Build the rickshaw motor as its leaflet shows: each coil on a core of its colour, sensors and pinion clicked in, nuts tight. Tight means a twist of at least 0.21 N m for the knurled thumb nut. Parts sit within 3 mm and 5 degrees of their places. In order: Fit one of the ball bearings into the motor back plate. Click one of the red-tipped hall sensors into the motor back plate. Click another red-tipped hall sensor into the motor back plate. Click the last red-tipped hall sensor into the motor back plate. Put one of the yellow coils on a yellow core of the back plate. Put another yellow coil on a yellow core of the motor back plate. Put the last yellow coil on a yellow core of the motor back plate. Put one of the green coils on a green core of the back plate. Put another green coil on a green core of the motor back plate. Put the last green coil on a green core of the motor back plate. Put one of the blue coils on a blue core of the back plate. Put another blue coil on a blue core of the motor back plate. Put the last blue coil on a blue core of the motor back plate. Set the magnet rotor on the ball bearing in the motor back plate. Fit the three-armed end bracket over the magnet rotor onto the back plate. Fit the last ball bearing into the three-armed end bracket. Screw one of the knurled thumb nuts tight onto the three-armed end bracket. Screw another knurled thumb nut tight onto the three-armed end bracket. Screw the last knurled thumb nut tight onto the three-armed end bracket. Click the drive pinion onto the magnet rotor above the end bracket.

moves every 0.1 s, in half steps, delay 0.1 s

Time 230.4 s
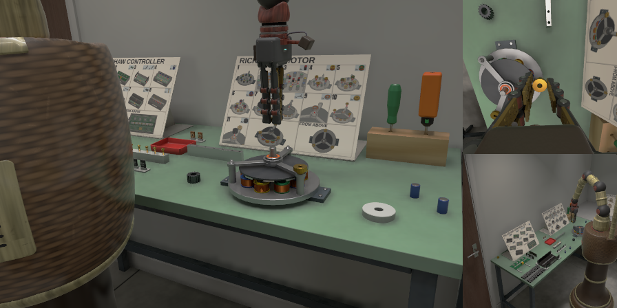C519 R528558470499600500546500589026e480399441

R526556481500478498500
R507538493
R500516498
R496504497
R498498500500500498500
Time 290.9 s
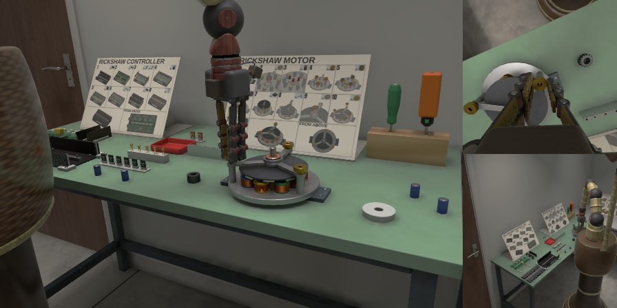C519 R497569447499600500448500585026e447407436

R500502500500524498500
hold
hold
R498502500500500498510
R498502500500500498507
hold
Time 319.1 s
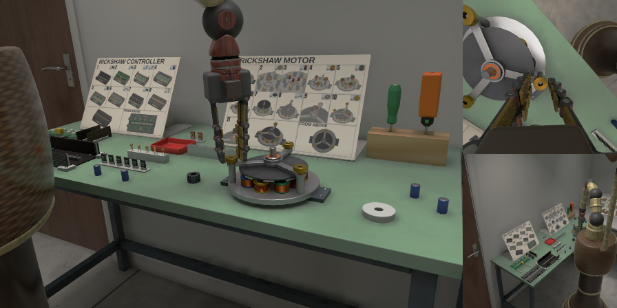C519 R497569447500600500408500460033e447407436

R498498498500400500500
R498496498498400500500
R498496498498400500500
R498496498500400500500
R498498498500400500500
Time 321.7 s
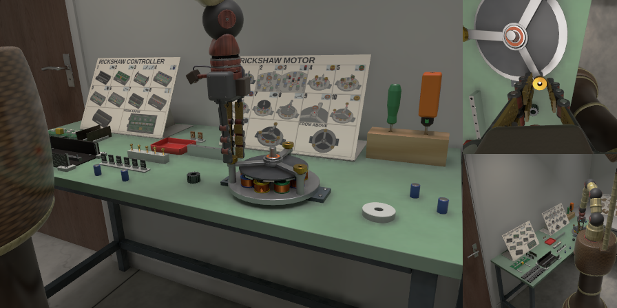C519 R496569447499600500461499408026e447407436

hold
hold
hold
R496496497
hold
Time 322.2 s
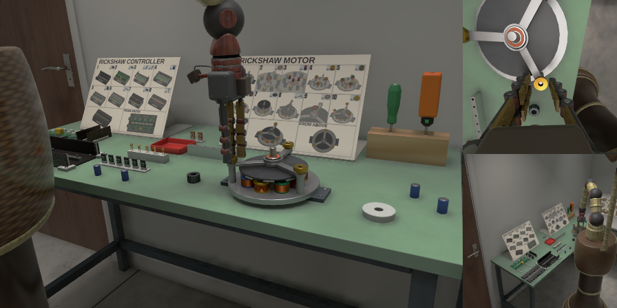C519 R497569447500600500461499408033e447407436

hold
hold
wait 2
R498482498
R494464501500498498500
R477444512500486498500
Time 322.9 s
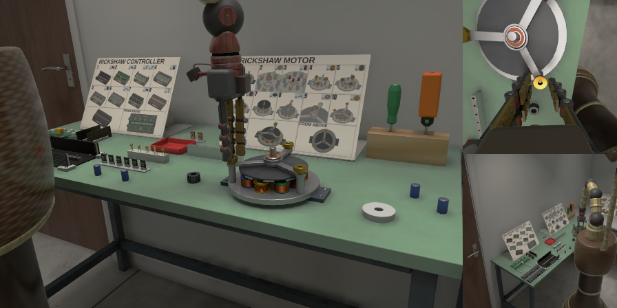C519 R497567447500600500461500408033e447406436

R455438524500474500509
R435462540500466502500
R421500548500464502500
R423538548500462502500
R437560543500460500500
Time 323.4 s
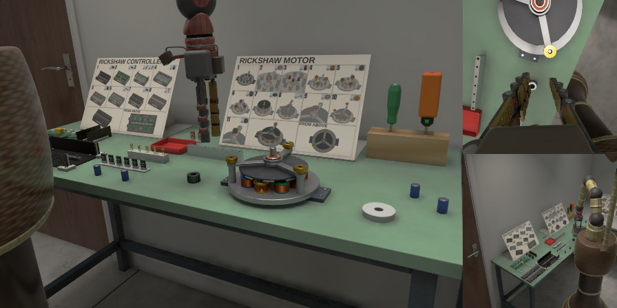C519 R482559457500600499487500401041e437396441

R451578533502462500500
R463580523502466500500
R478562510502476500500
R491538502502486500500
R496516499
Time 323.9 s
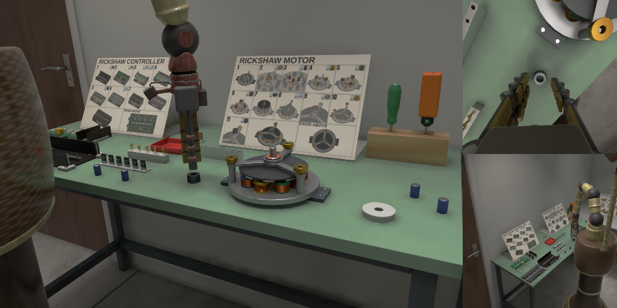C519 R472579464500600500517500401042e441410451

R496504497
hold
hold
R500508498
R503520496
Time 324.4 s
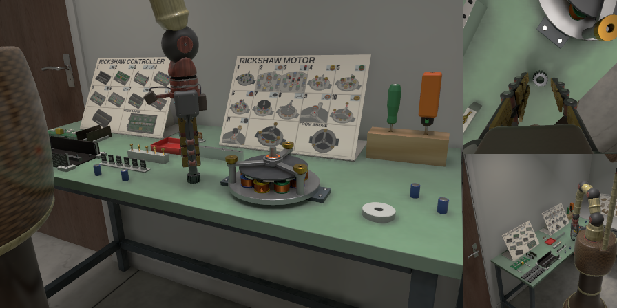C519 R472581464500600500517500402042e442412451

R501526496
R498524498
R498512498
hold
hold
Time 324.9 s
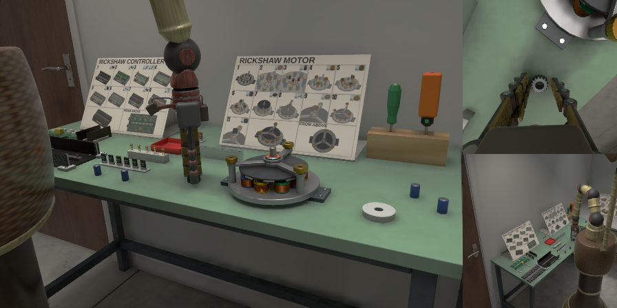C519 R472586463499600500517500402042e444416451

R498496500500500500480
hold
hold
hold
hold
hold
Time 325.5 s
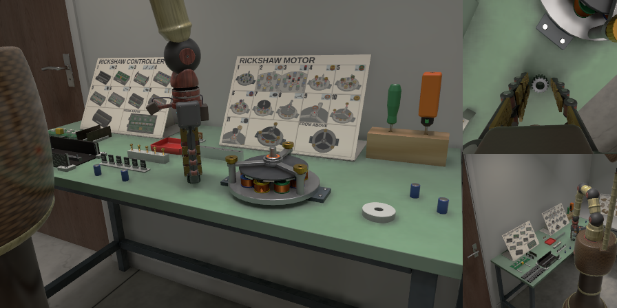C519 R472586464499600500517500402042e443416451

hold
hold
hold
hold
hold
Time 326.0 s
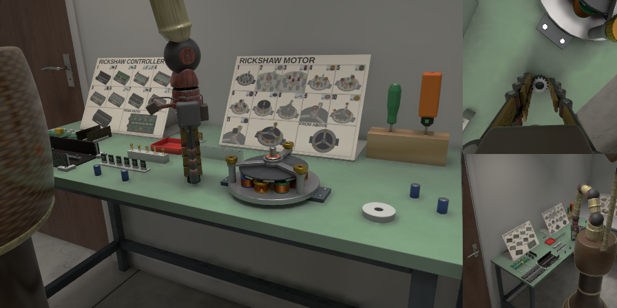C519 R472586464499600500517500402032e443416451

hold
R498484498
R503466496
R518442493
R533426486
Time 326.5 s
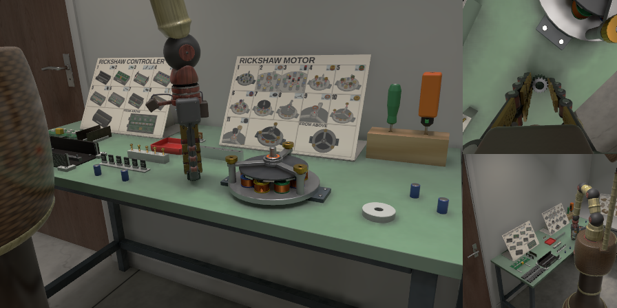C519 R473582463500600500517500402031e442411450

R552420482
R568426476500498500500
R578432474
R583442471
R590454468498500500500
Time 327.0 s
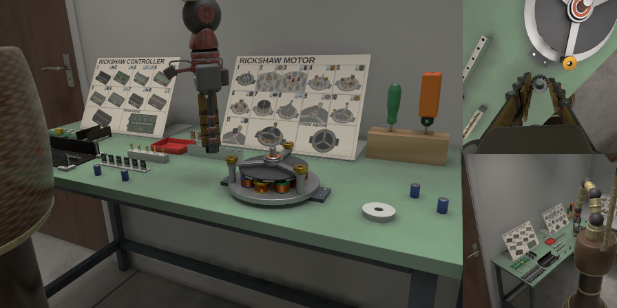C519 R490563458500600501518501402031e442401441

R592468465
R594480465
R590488467500498498500
R573494471
R549500479
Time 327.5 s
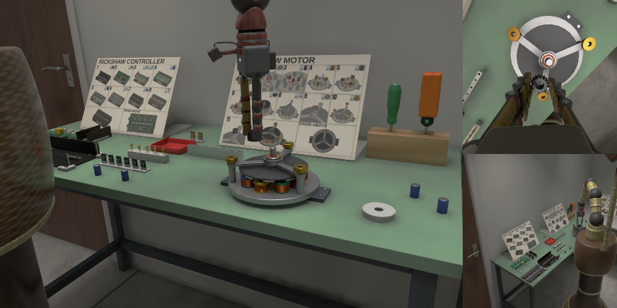C519 R515557449499600500519501402031e450407435

R523506488498500498500
R505510495
R500506500
hold
hold
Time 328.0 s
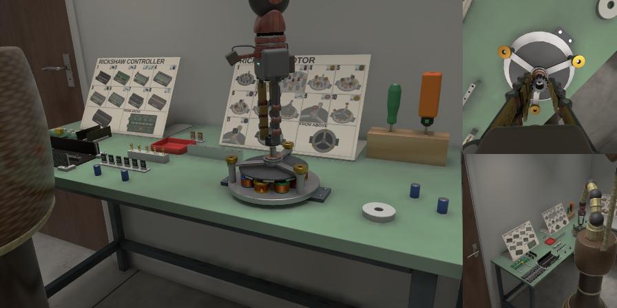C519 R520560447500600500519500402031e452410434

hold
R496500497
R498502498
R498506498
R498508498
R498518498
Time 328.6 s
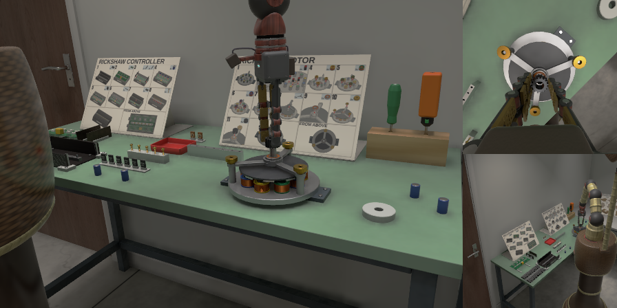C519 R520561447500600500519500402031e453411435

R498526498
R496524497
R496514497
R496514497
R494522497
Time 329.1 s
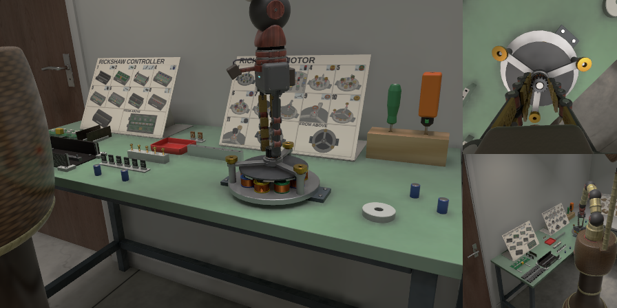C519 R520566447500600500519500402031e455415435

hold
R494522497
hold
hold
R494500497
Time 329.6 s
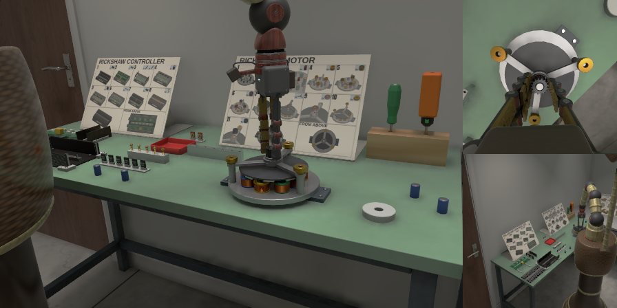C519 R520568447500600500519500402032e455416435

R496492497
R496490497
hold
hold
R496490497500500500510
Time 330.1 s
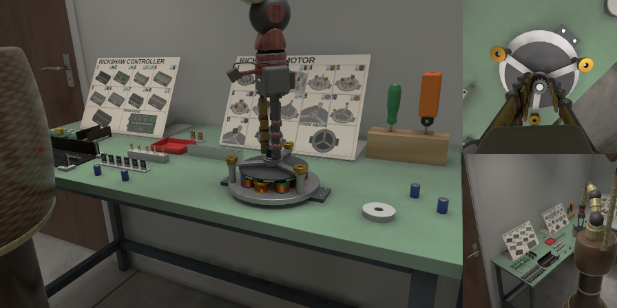C519 R520568447500600500519500402031e455415435

R498490498500500500507
hold
hold
hold
hold
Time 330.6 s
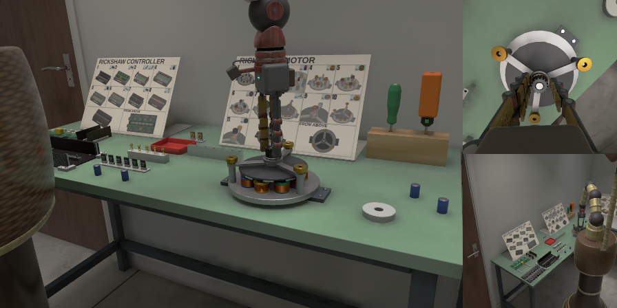C519 R520567447500600500519500402038e455415435

hold
hold
hold
R496482499
R496466497
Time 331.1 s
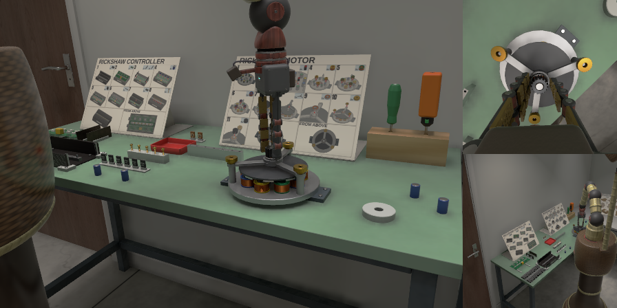C519 R520567447500600500519500402038e454414435

R498440498
R494420497500500500540
R488402498500500500540
R476400495500500500540
R465410491500500502540
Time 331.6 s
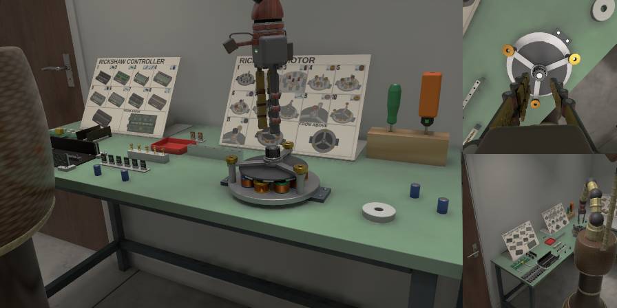C519 R518548447501600500519500402038e446398433

R459426490500500502540
R465454491500500502540
R475478493500500502533
R487494495
R496496497
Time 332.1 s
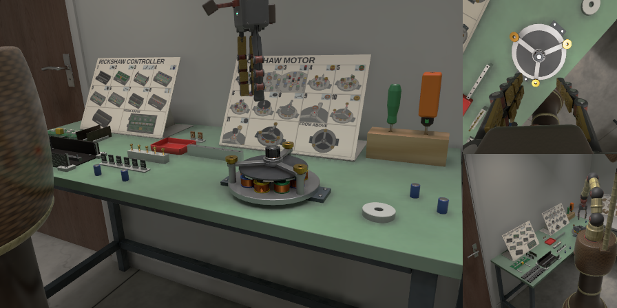C519 R510534445501600500519500402074e438389432

hold
hold
hold
R496496497
hold
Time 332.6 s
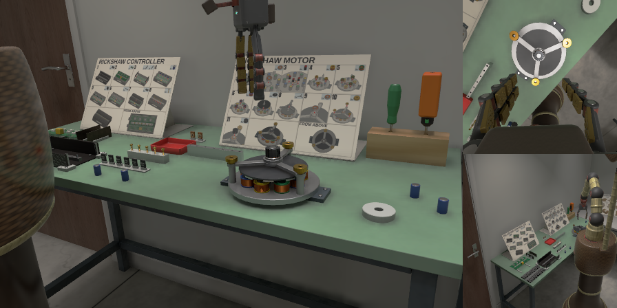C519 R510534445500600500519500402085e438389432

hold
hold
hold
hold
hold
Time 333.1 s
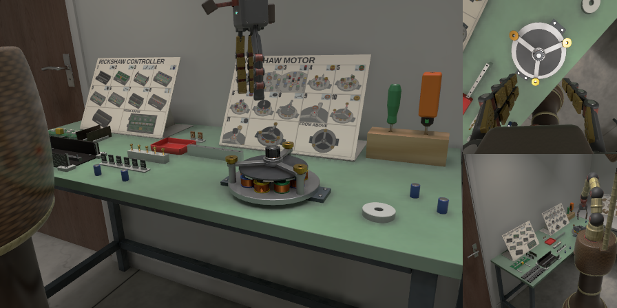C519 R510534445500600500519500402085e438389432

hold
hold
hold
hold
hold
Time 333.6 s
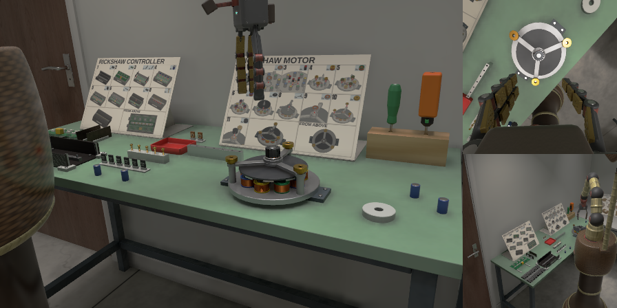C519 R510534445500600500519500402085e438389432

done
